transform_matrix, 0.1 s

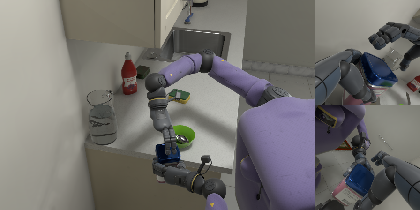R 455 -169 192, 0 18 -98, -10 98 18, 83, tips 17 -30 91, 26 112 93, 7 112 93. L 451 -138 135, 12 -95 -27, -99 -12 1, 67, tips 6 0 105, 26 -83 107, 7 -83 107. Camera 551 641 929, -7 -81 -58, -100 8 0
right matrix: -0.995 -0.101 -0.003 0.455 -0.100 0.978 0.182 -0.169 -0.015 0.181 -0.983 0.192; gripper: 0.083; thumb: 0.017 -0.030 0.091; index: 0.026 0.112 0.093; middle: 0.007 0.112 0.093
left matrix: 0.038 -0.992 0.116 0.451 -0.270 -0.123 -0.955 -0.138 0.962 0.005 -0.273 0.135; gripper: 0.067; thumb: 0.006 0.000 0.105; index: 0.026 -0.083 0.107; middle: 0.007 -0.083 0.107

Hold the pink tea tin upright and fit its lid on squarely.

right matrix: -0.995 -0.098 -0.018 0.455 -0.098 0.940 0.328 -0.183 -0.015 0.328 -0.945 0.197; thumb: 0.017 -0.031 0.090; middle: 0.007 0.113 0.092
left matrix: 0.038 -0.992 0.117 0.451 -0.270 -0.123 -0.955 -0.137 0.962 0.005 -0.273 0.152; gripper: 0.052; thumb: 0.011 -0.034 0.103; index: 0.027 -0.058 0.104; middle: 0.008 -0.069 0.107
